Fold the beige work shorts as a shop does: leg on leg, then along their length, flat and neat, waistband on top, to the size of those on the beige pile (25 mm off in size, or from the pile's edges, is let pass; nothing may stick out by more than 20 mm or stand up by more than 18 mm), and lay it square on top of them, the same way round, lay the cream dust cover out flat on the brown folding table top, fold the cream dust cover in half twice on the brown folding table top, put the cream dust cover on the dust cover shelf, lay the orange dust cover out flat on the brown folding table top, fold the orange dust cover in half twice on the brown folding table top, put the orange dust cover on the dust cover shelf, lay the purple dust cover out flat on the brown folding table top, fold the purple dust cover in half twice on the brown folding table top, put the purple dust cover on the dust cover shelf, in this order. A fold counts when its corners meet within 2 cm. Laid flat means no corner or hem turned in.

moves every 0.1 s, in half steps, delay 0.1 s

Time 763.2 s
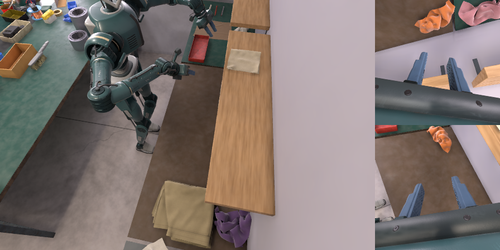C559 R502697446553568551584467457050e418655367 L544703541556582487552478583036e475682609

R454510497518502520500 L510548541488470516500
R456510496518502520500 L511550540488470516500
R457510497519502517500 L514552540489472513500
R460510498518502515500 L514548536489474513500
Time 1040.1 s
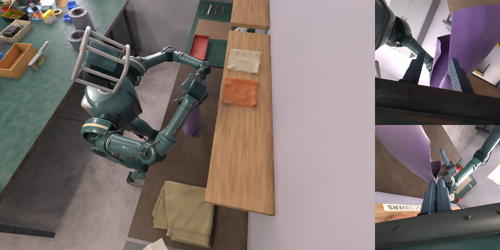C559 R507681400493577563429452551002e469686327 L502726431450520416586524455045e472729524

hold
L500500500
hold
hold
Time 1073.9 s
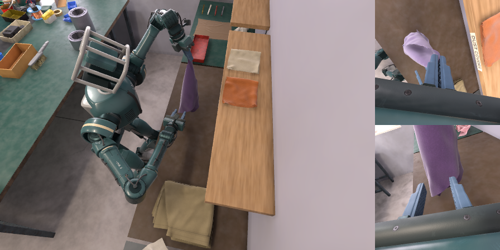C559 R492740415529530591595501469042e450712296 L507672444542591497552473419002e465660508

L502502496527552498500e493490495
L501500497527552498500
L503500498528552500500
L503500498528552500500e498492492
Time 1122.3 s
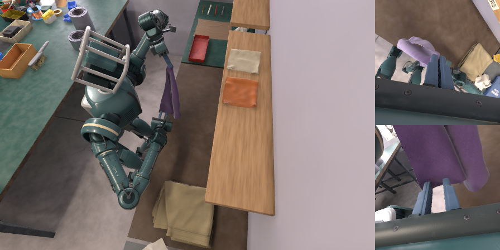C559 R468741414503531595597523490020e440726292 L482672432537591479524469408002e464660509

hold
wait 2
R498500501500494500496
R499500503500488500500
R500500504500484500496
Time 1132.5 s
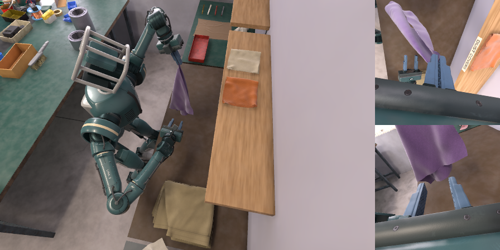C559 R488738398524532592596507472040e431724286 L493672437540591485589458482002e460658511

hold
hold
hold
hold
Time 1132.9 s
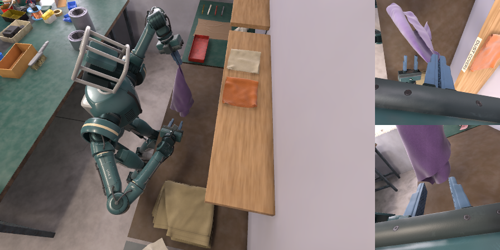C559 R488738398524532592596507472040e431724286 L493672437540591486589458482002e460658510

hold
hold
hold
hold
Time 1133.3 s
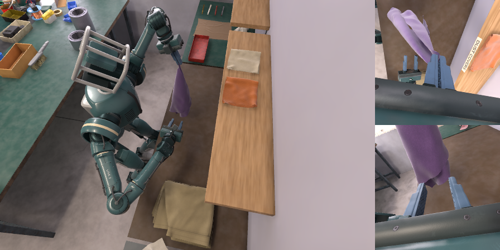C559 R488738398524532592596507472040e431724286 L493672437540591486589458482002e460658510

hold
hold
hold
hold
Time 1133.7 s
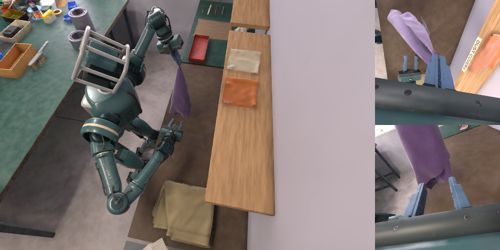C559 R488738398524532592596507472040e431724286 L493672437540591486589458482002e460658510

hold
hold
hold
hold
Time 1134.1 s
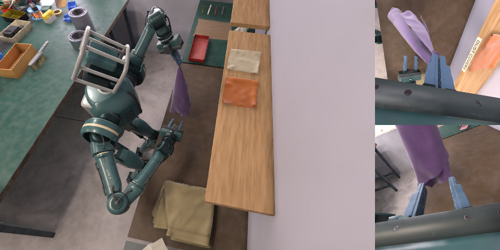C559 R488738398524532592596507472040e431724286 L493672437540591486589458482002e460658510

hold
hold
hold
hold
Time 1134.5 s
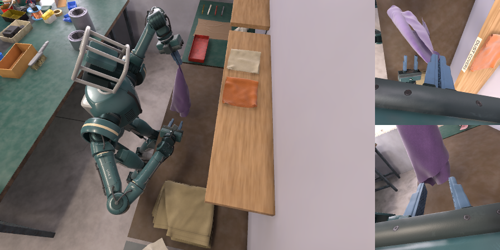C559 R488738398524532592596507472040e431724286 L493672437540591486589458482002e460658510

hold
hold
hold
hold
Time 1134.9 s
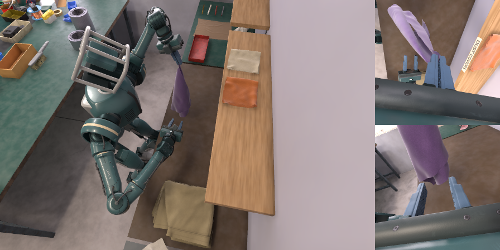C559 R488738398524532592596507472040e431724286 L493672437540591486589458482002e460658510

hold
hold
hold
hold
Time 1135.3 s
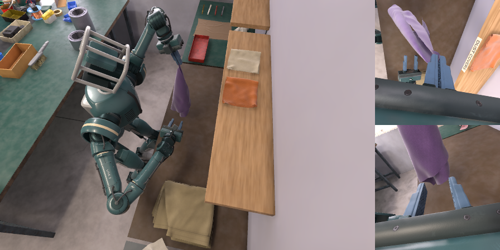C559 R488738398524532592596507472040e431724286 L493672437540591486589458482002e460658510

hold
hold
hold
hold
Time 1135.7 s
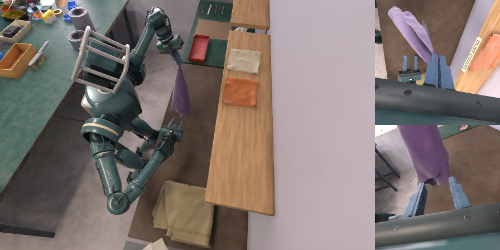C559 R488738398524532592596507472040e431724286 L493672437540591486589458482002e460658510

hold
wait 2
L503500501503506498500
R501500502 L505498501510512497500
R503500505502500499500 L510498501515520494500
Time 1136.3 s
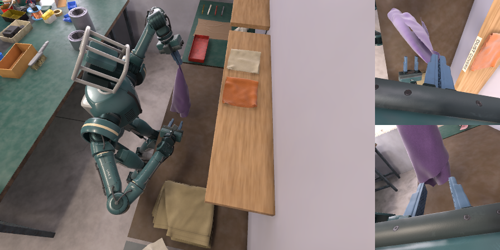C559 R488738398524532592596507472040e431724287 L494671437540591487587458476002e461658510

R503500505e504494500 L513498499518526492500
R504498507e507492500 L514498501520528491500
R504498507 L514498501522528490500
R501500506501502502500 L514498501522528490500
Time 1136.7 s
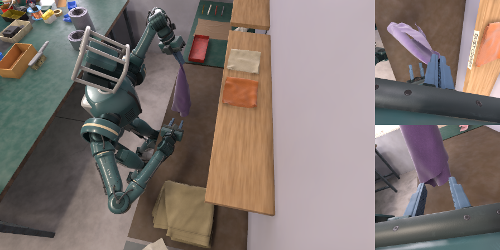C559 R489738399524531592596507472040e433724287 L497671438544589492577457453002e462657508

R503500505 L514498501520528491500
R503498505502500499500 L514498501520528491500e500500496
R504498507 L516500500520528491500e500498496
R503498505 L513500499521528492500
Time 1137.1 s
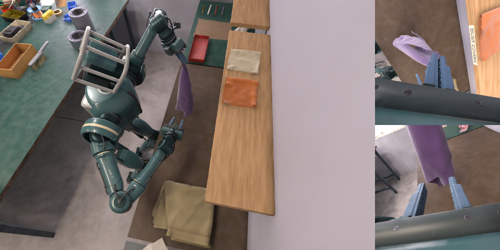C559 R490738401525530592596507472040e434724288 L500671438549587496562462432002e463657507

R503498505 L512500500522528494500
R503500505 L510500501523528496500
R503500505500502500500 L510500501523526496500e496492493
R502500503 L512500500523526496500e487486494
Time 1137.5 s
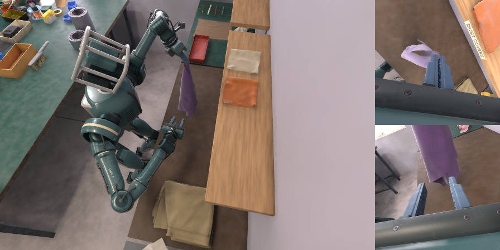C559 R491737402525530592595507471040e435724288 L503671438551586500545474415002e464657505

R500500504 L510500501524528498500e492490493
R503500505503500501500 L512500500524528498500
R503500505 L512500500523526496500
R502500503 L512500500521526497500
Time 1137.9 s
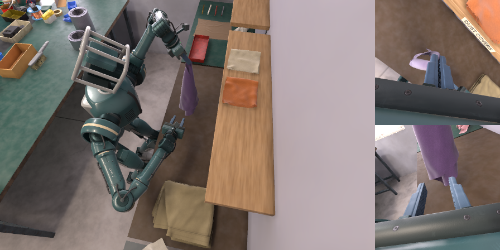C559 R491737403526529592595508471040e436724289 L505671438553584505526490404002e464655503

R500500504 L512500500524528498500
R503500505500502500500 L512500500524528498500e494492494
R503500505 L512500500523526496500e485486497
R502498503 L510498501524526498500e490488494
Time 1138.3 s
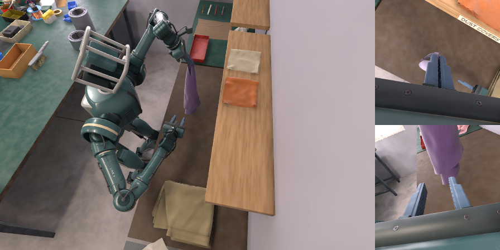C559 R491737404526529592595508470040e437723289 L508671438556582509505507400002e463654502

R502500503 L510500501524526502500
R503500505 L512500500525524504500
R503500505 L512500500527524503500
R502500503502502499500 L510500501526524501500
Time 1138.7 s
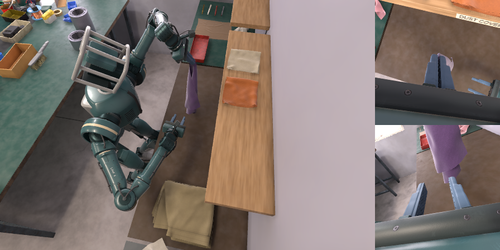C559 R492737405527529592595508470040e438723290 L510671439557581515484528406002e464654499

R502500503 L510500501527524503500e494490490
R503498505 L512500500525524504500e487484489
R503498505 L512500500525524504500e491490489
R503500505 L512500500527524503500e499496491
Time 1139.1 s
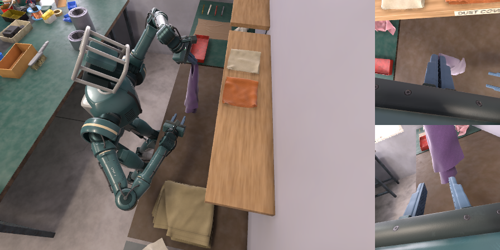C559 R492737406527528592595508470040e439723290 L512671439557580519468543416002e463651497

R502500503 L512500500526524501500e504498491
R502498503 L510500501523522503500
L510500501520520502500
R502500503 L507500500515514503500
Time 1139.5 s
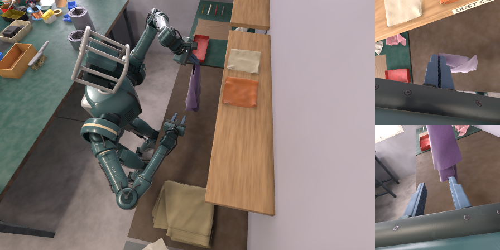C559 R493737407527528592595508470040e440723291 L515671439559577524454556431002e464651495

L502500499510510501500
L502498499
L500498500502502499500
L500500500
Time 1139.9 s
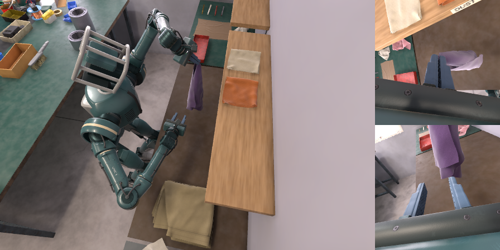C559 R493737407527528592595508470040e441723291 L515671439560576524451559436002e464651495

hold
hold
hold
hold
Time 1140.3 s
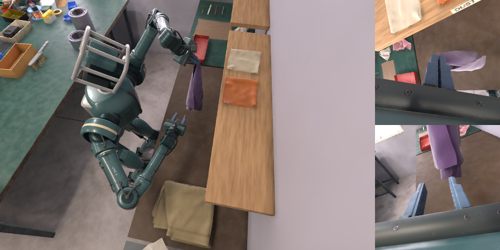C559 R493737407527528592595508470040e441723291 L515671439560576524451559436002e464651495

hold
hold
hold
hold
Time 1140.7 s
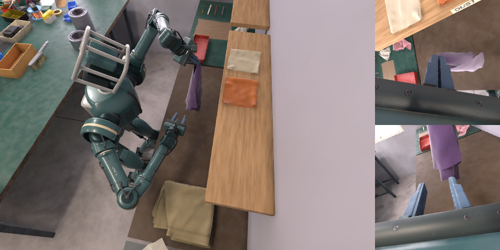C559 R493737407527528592595508470040e441723291 L515671439560576524451559436002e464651495

hold
hold
hold
hold
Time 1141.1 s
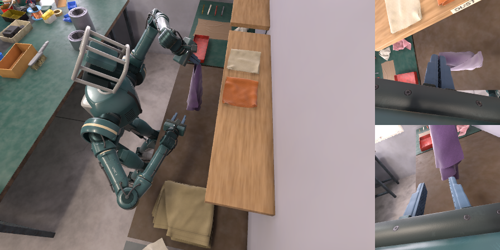C559 R493737407527528592595508470040e441723291 L515671439560576524451559436002e464651495

hold
hold
hold
hold
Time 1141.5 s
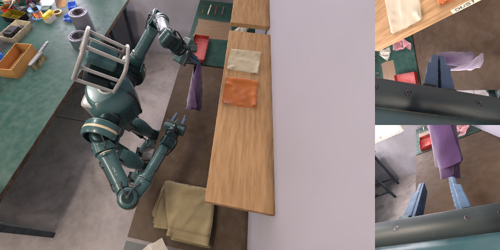C559 R493737407527528592595508470040e441723291 L515671439560576524451559436002e464651495

hold
hold
hold
hold
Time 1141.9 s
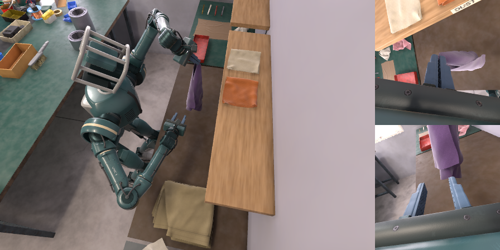C559 R493737407527528592595508470040e441723291 L515671439560576524451559436002e464651495

hold
hold
hold
hold
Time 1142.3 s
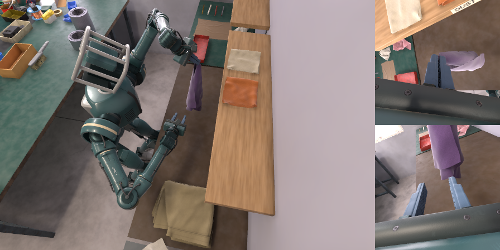C559 R493737407527528592595508470040e441723291 L515671439560576524451559436002e464651495

hold
hold
hold
hold
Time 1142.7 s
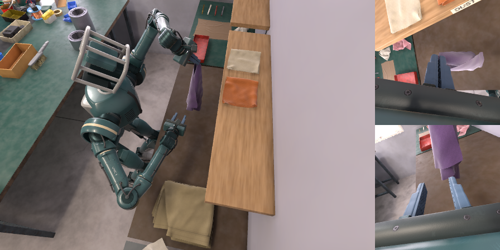C559 R493737407527528592595508470040e441723291 L515671439560576524451559436002e464651495

hold
hold
hold
R500500500500500500496
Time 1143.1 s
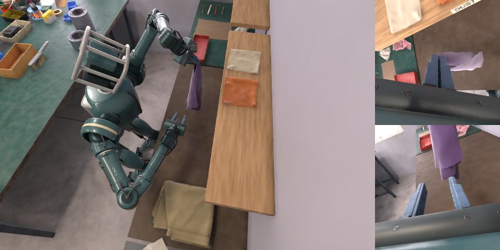C559 R493737407527528592595508470040e441723291 L515671439560576524451559436002e464651495

R499502494500498500500 L494500494501504502500
R496502486501492502500 L487500489499510503500
R494502478501486502496 L479500480498516501500
R494502473501484502500 L473502474497520502500
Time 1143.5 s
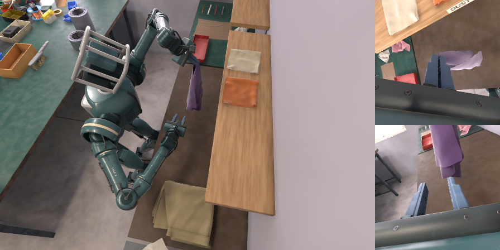C559 R492737404522528593596508475032e438727291 L513671437561577520446558439002e464652495

R491502473502482503496 L470502471498522504500
R491502473504480502500 L471500473498522504500e494498506
R491502473503480501500 L472500472498522504500e494498506
R492502474501482502500 L471500470497524502500
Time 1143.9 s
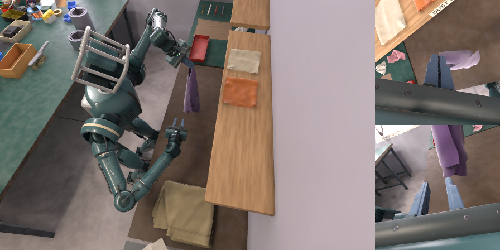C559 R490738397506527596599510491028e435731290 L506671430561579507434556450002e463651496

R491502477502482503500 L470502471497524502500
R491502480502480503500 L470500471498522504500
R492502482501480502500 L471500470498522504500
R492502482499482503500 L471500470498524504500
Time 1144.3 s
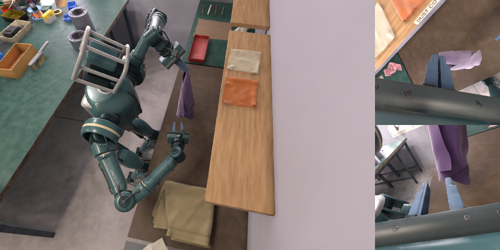C559 R489738393494526596599512503028e436733291 L500671424560580496426554459002e464652497

R490502483500482504500 L472500472499524503500
R488502484502480503500e512498505 L471500470499522503500e500498496
R487504485499480503500 L470500469499522505500e500498496
R487504485499482503500 L470500471499524505500e508504493
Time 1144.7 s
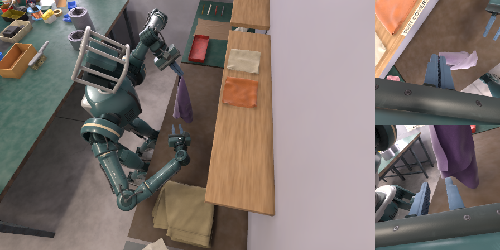C559 R486739389479525595597515518028e438733292 L494671417556581485419551472002e464652496

R486504487499482503500 L470500471499524503500e531520486
R486502487499480503500 L470502471499524503500e551532473
R487502489501482502500 L475502473500520504500e556538465
R489502493501484502500 L478500478499518503500e550536462
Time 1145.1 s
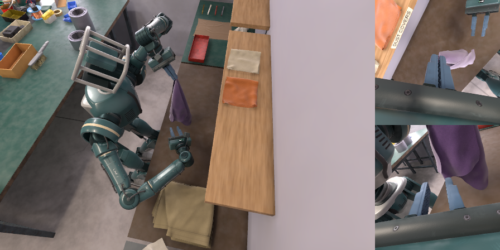C559 R483739386466525591594516531028e441733294 L487671411551583475414549487002e473658491

R490502494499488503500 L483498482499514503500e538530469
R492500498499492503500 L489498488499510503500e525522476
L494500494e513512486
hold
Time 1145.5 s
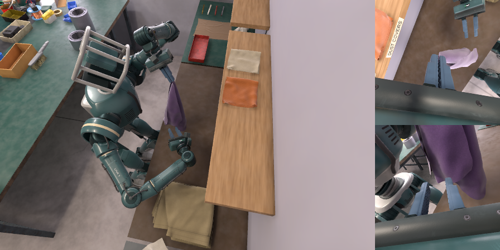C559 R482739386460524588591518537028e442734295 L485671408547583471412548493002e479663486

hold
hold
hold
hold
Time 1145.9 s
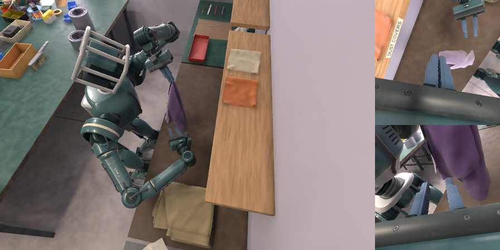C559 R482739386460524588591518537028e442734295 L485671408548583471412548493002e479663486

hold
hold
hold
hold
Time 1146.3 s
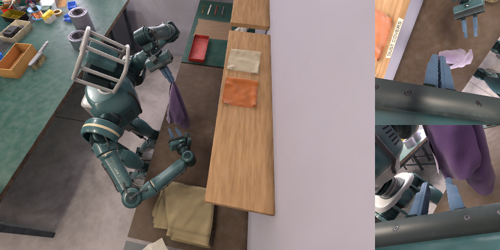C559 R482739386460524588591518537028e442734295 L485671408548583471412548493002e479663486

hold
hold
hold
hold
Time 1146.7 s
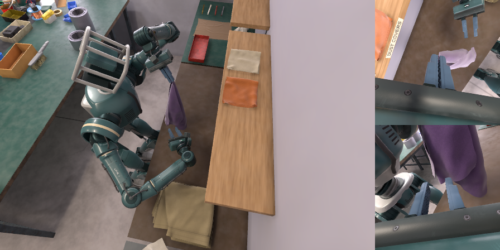C559 R482739386460524588591518537028e442734295 L485671408548583471412548493002e479663486

hold
hold
hold
hold
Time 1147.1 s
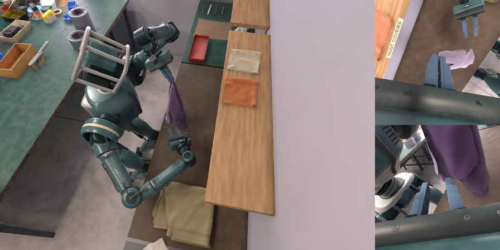C559 R482739386460524588591518537028e442734295 L485671408548583471412548493002e479663486

hold
hold
hold
hold
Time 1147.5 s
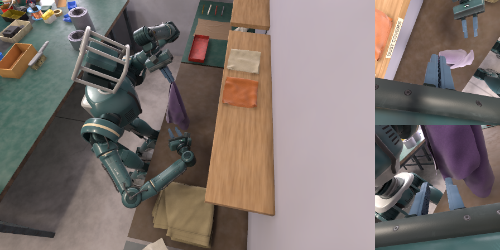C559 R482739386460524588591518537028e442734295 L485671408548583471412548493002e479663486

hold
hold
hold
hold
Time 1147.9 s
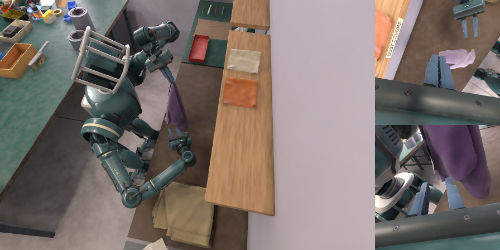C559 R482739386460524588591518537028e442734295 L485671408548583471412548493002e479663486

hold
hold
hold
hold
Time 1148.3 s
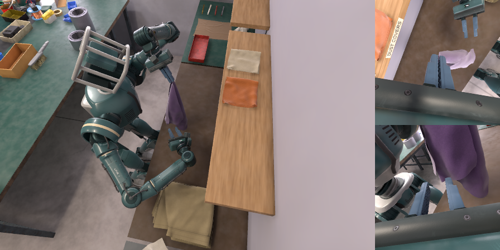C559 R482739386460524588591518537028e442734295 L485671408548583471412548493002e479663486

hold
hold
hold
hold
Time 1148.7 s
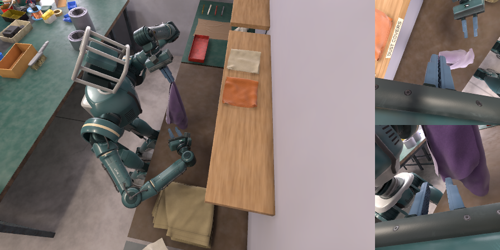C559 R482739386460524588591518537028e442734295 L485671408548583471412548493002e479663486

hold
hold
hold
hold
